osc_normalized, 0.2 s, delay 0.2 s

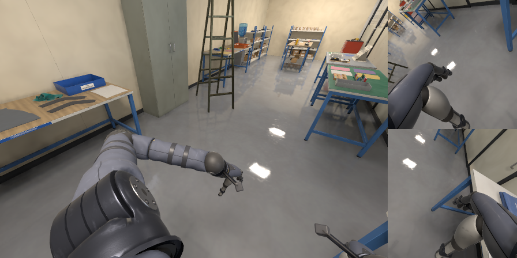R 534 -52 890, 0 0 -100, 100 0 0, 96, tips 15 -12 123, 21 106 124, 4 106 125, -13 107 122, -28 104 102. L 463 315 889, 0 0 -100, -100 0 0, 96, tips 15 12 123, 21 -106 124, 4 -106 125, -13 -107 122, -28 -104 102. Base. Head 55 35. Camera 101 73 1472, 47 67 -57, 82 -57 0

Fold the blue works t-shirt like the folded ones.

[0.000, 0.000, 0.000, 0.000, 0.000, 0.000, -1.00, 0.000, 0.000, 0.000, 0.000, 0.000, 0.000, 0.000, 0.000, 0.000, 0.000, 0.000, 0.000, 0.000, 0.000, 0.000, 0.000, 0.000, 0.000, 0.000, 0.000, 0.000, -1.00, 0.000, 0.000, 0.000, 0.000, 0.000, 0.000, 0.000, 0.000, 0.000, 0.000, 0.000, 0.000, 0.000, 0.000, 0.000, 0.000, 0.000, -0.200, 0.000, 0.000]
